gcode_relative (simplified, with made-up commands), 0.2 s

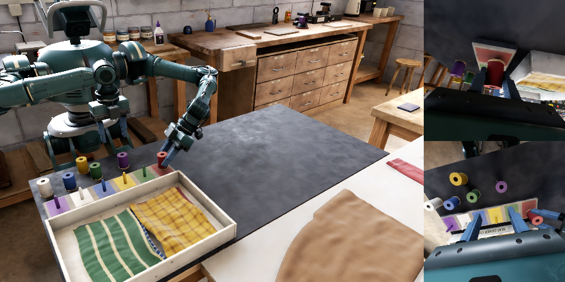R 415 -26 156, -1 0 -100, -2 100 0, 58. L 500 100 62, -7 -64 -76, 100 -10 -1, 35. Base. Camera 1314 -293 651, -70 51 -50, 58 81 2

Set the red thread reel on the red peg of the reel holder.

T2 G91 G1 X-0.1 Y0.0 Z-5.5 A0.0 B0.0 C0.0 S28.6
